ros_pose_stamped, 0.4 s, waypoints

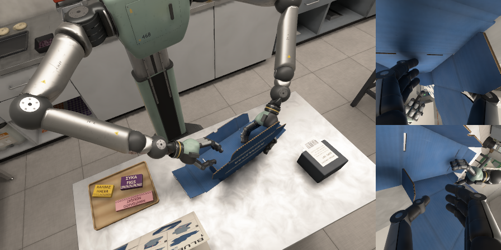R 554 -51 120, 29 76 -58, -47 64 61, 31, tips 0 -27 146, 23 22 147, 0 22 147, -23 22 147. L 579 142 42, 31 -73 -61, 95 28 15, 80, tips 0 50 145, 23 -47 145, 0 -48 147, -23 -47 147. Base. Camera 896 -281 867, -56 24 -80, 52 85 -11
right_pose: {position: {x: 0.5538, y: -0.0512, z: 0.1203}, orientation: {x: -0.164, y: 0.873, z: 0.392, w: 0.241}}
right_gripper: {position: 0.0310}
right_thumb: {thumb_x: 0.0000, thumb_y: -0.0266, thumb_z: 0.1458}
right_index: {index_x: 0.0230, index_y: 0.0224, index_z: 0.1468}
right_middle: {middle_x: 0.0000, middle_y: 0.0222, middle_z: 0.1468}
right_ring: {ring_x: -0.0230, ring_y: 0.0222, ring_z: 0.1468}
left_pose: {position: {x: 0.5788, y: 0.1422, z: 0.0416}, orientation: {x: 0.564, y: 0.699, z: -0.207, w: 0.388}}
left_gripper: {position: 0.0804}
left_thumb: {thumb_x: 0.0000, thumb_y: 0.0504, thumb_z: 0.1448}
left_index: {index_x: 0.0230, index_y: -0.0473, index_z: 0.1454}
left_middle: {middle_x: 0.0000, middle_y: -0.0477, middle_z: 0.1467}
left_ring: {ring_x: -0.0230, ring_y: -0.0468, ring_z: 0.1471}
base: {forward: 0.0000, left: 0.0000, turn_left: 0.000}

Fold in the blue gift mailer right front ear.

right_pose: {position: {x: 0.5371, y: -0.0682, z: 0.1175}, orientation: {x: -0.154, y: 0.880, z: 0.393, w: 0.218}}
right_gripper: {position: 0.0388}
right_thumb: {thumb_x: 0.0000, thumb_y: -0.0282, thumb_z: 0.1450}
right_index: {index_x: 0.0230, index_y: 0.0264, index_z: 0.1468}
right_middle: {middle_x: 0.0000, middle_y: 0.0263, middle_z: 0.1468}
right_ring: {ring_x: -0.0230, ring_y: 0.0263, ring_z: 0.1468}
left_pose: {position: {x: 0.5774, y: 0.1426, z: 0.0320}, orientation: {x: 0.566, y: 0.699, z: -0.199, w: 0.390}}
left_gripper: {position: 0.0785}
left_thumb: {thumb_x: 0.0000, thumb_y: 0.0487, thumb_z: 0.1449}
left_index: {index_x: 0.0230, index_y: -0.0475, index_z: 0.1474}
left_middle: {middle_x: 0.0000, middle_y: -0.0480, middle_z: 0.1467}
left_ring: {ring_x: -0.0230, ring_y: -0.0471, ring_z: 0.1471}
base: {forward: 0.0000, left: 0.0001, turn_left: 0.000}
